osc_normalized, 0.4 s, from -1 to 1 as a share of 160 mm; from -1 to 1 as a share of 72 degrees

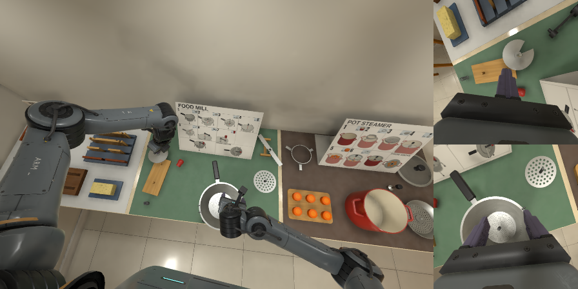R 273 -48 177, 41 -4 -91, -9 -100 1, 74. L 424 354 155, -16 39 -91, 84 -43 -33, 0. Base. Camera 215 11 942, 36 7 -93, 20 -98 0

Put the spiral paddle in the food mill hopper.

[0.440, -0.219, 0.059, -0.007, 0.000, -0.126, -0.57, 0.119, 0.090, -0.024, 0.091, -0.121, -0.018, 0.15, 0.000, 0.000, 0.000]
